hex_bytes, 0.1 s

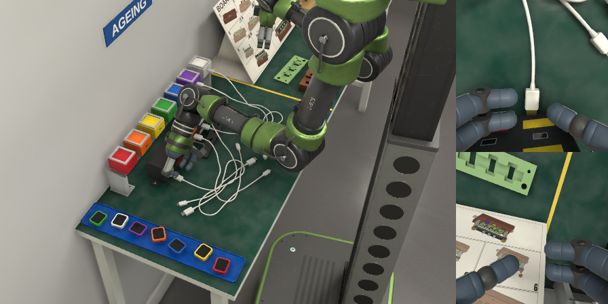R 115 1135 1588, -8 100 1, -12 0 -99, 22, tips 0 -20 130, 12 19 131, -12 19 130. L -141 1263 1131, -4 100 -6, -58 -7 -81, 26, tips 0 22 129, 12 -21 130, -12 -21 131. Base. Camera 1292, 0 72 69, 100 0 0

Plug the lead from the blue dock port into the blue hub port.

800800800800800800D2880080080080080080080080080080080C8667F87FB7B9CAF800800800800800800800800800800800800
